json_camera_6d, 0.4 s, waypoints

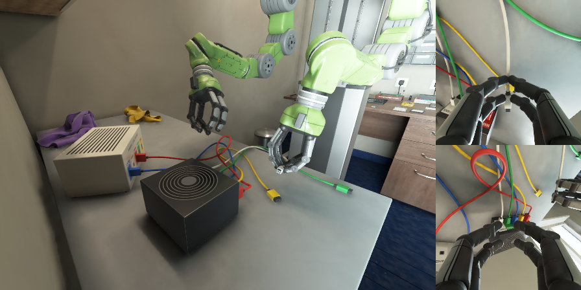R -25 -49 548, 12 96 -24, 80 -23 -55, 18, tips 18 -17 147, 18 17 146, -18 17 147, -18 -17 146. L 166 47 494, -24 90 37, 82 39 -42, 0, tips 19 6 148, 18 -7 147, -18 -11 145, -18 11 145. Base. Camera 325, -2 -91 -41
{"right": {"position": [-0.025, -0.049, 0.548], "rotation": [0.586, 0.126, 0.801, 0.802, -0.234, -0.550], "gripper": 0.018, "thumb": [0.018, -0.017, 0.147], "index": [0.018, 0.017, 0.146], "middle": [-0.018, 0.017, 0.147], "ring": [-0.018, -0.017, 0.146]}, "left": {"position": [0.166, 0.047, 0.494], "rotation": [0.523, -0.199, 0.829, 0.818, 0.391, -0.422], "gripper": 0.000, "thumb": [0.019, 0.006, 0.148], "index": [0.018, -0.007, 0.147], "middle": [-0.018, -0.011, 0.145], "ring": [-0.018, 0.011, 0.145]}, "base": [0.000, 0.000, 0.000]}

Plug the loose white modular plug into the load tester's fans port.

{"right": {"position": [-0.025, -0.049, 0.548], "rotation": [0.586, 0.126, 0.801, 0.802, -0.234, -0.550], "gripper": 0.018, "thumb": [0.018, -0.017, 0.147], "index": [0.018, 0.017, 0.146], "middle": [-0.018, 0.017, 0.147], "ring": [-0.018, -0.018, 0.147]}, "left": {"position": [0.128, 0.030, 0.500], "rotation": [0.779, 0.074, 0.623, 0.521, 0.477, -0.708], "gripper": 0.000, "thumb": [0.019, -0.030, 0.122], "index": [0.018, 0.039, 0.109], "middle": [-0.018, 0.031, 0.114], "ring": [-0.018, -0.032, 0.114]}, "base": [0.000, 0.000, 0.000]}
